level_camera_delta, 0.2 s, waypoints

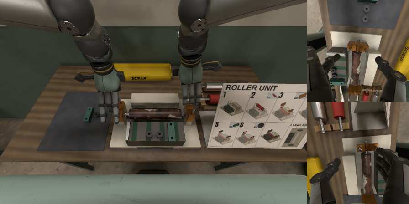R 143 393 327, 18 98 0, 0 0 -100, 89, tips 0 -54 145, 23 53 147, 0 53 147, -23 53 147. L -145 393 290, -1 100 0, 0 0 100, 89, tips 0 54 145, 23 -101 130, 0 -53 147, -23 -102 129. Base. Head 0 55. Camera 558, 0 82 57, 100 0 0

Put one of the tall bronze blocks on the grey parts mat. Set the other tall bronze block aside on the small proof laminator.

R498499471500500493501t500500500i500500500m500500500r500500500 L500500500500500500501t500500500i500498499m500500500r500500500 B500500500
